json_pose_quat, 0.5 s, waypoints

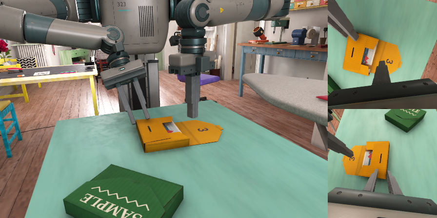R 547 -44 38, 45 24 -86, 4 -97 -25, 33. L 606 100 59, 0 0 -100, -48 88 0, 0. Base. Camera 1181 -84 280, -93 17 -33, 19 98 -4
{"right": {"position": [0.547, -0.044, 0.038], "rotation": [0.129, -0.964, 0.012, -0.234], "gripper": 0.033}, "left": {"position": [0.606, 0.100, 0.059], "rotation": [0.001, 0.246, -0.969, -0.001], "gripper": 0.000}, "base": [0.000, 0.000, 0.000]}

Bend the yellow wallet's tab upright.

{"right": {"position": [0.546, -0.044, 0.034], "rotation": [0.126, -0.965, 0.011, -0.231]}, "left": {"position": [0.605, 0.135, 0.060], "rotation": [0.002, -0.212, -0.977, -0.001]}}
